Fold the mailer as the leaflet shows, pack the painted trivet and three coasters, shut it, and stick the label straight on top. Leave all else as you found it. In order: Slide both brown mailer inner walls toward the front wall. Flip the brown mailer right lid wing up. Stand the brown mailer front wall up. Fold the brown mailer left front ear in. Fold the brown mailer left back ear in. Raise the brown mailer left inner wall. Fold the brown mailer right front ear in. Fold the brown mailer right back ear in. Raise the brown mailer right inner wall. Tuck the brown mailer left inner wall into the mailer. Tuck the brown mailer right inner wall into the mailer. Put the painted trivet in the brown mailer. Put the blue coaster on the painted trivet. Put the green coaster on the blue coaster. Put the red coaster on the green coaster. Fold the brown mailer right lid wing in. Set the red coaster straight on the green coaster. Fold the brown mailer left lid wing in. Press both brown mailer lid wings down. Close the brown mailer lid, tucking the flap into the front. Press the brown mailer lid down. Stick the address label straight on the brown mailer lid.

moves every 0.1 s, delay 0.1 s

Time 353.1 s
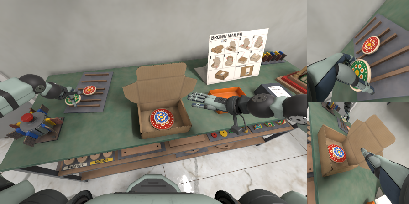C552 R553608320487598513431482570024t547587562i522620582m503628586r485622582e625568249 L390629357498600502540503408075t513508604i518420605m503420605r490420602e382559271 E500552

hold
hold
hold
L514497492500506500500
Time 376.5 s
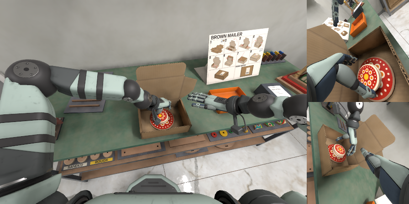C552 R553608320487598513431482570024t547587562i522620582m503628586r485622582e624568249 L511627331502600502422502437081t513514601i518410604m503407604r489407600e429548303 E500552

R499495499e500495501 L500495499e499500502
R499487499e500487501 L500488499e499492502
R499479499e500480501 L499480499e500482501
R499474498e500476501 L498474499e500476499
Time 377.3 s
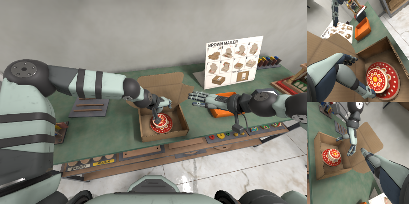C552 R553606320487598513431482570024t547587562i522620582m503628586r485622582e624568249 L511625331502600502422503437081t513514601i518410604m503407604r489407600e429549303 E500552

R499479499e500478501 L499479499e501480501
R499481499e500479501 L499481499e501482502
R499489498e500485501 L499489498e501489502
R499496499
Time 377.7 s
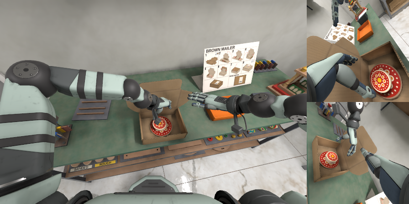C552 R553608320487598513431482570024t547587562i522620582m503628586r485622582e624569249 L511626331502600502422502437081t513514601i518409604m503407604r489407600e429550303 E500552

hold
Li500498499
hold
hold
B499496503
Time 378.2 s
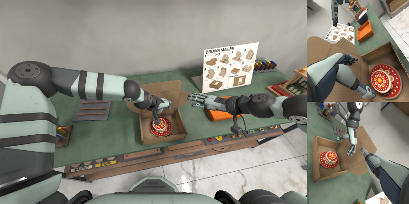C552 R553609320487598513431482570024t547587562i522620582m503628586r485622582e624568249 L511627330502600502422502437081t513514601i518410604m503407604r489407600e429550303 E500552

B497486511
B494472522
B491460532
B489452537
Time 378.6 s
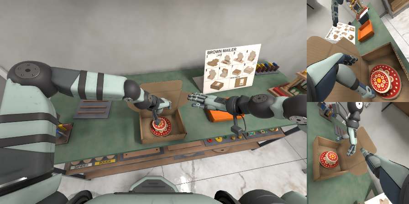C552 R553608320488598513431482570024t547587562i522620582m503628586r485622582e627568248 L512627330502600502422503437081t513514601i518410604m503407604r489407600e431550303 E500552

B489451538
B491457534
B493468526
B496482514
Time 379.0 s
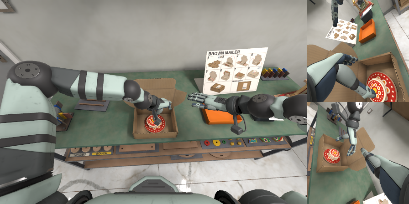C552 R552608321487598513431481570024t547587562i522620582m503628586r485622582e622568250 L511627331501600502422502437081t513514601i518410604m503407604r489407600e427550304 E500552

hold
hold
hold
hold
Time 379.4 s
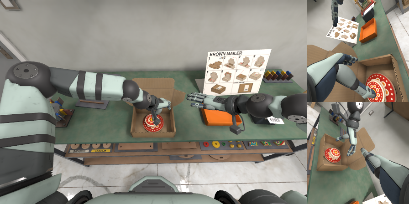C552 R552608321487598513431482570024t547587562i522620582m503628586r485622582e624567250 L511627331502600502422503437081t513514601i518410604m503407604r489407600e428550303 E500552

hold
hold
hold
hold
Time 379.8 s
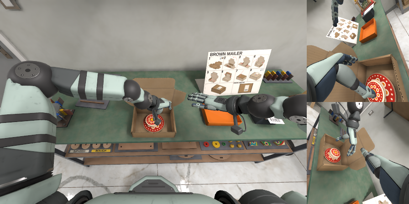C552 R553608320487598513431482570024t547587562i522620582m503628586r485622582e624568249 L511627330502600502422502437081t513514601i518410604m503407604r489407600e429550304 E500552

R486513494 L481499495501497499500
R478525489500500499500 L464500490502495498500
R482520490 L452500487502494498500
L448500485501494498500
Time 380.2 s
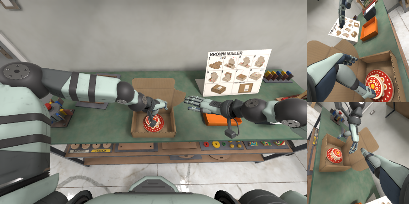C552 R548614318488598512431482570024t547587562i522620582m503629586r485622582e623568251 L504627329503600503425504434081t513514601i518409604m503407604r489407600e421549301 E500552

L447500484501494498500i500498499e448509473
L448500485502494498500e448513468
R500499499 L453500487502494498500e454513466
L461500489501494499500e463512469
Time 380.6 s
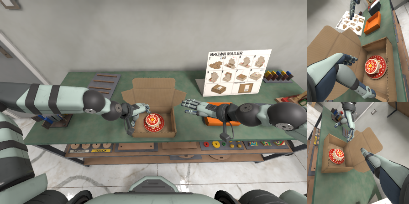C552 R547616318488598513431483570024t547587562i522620582m503629586r485622582e624568252 L483627323506600506431509428081t513514601i518410604m503407604r489407600e400552290 E500552

L477500494e479508481
L492500498500499500500e493503493
hold
hold
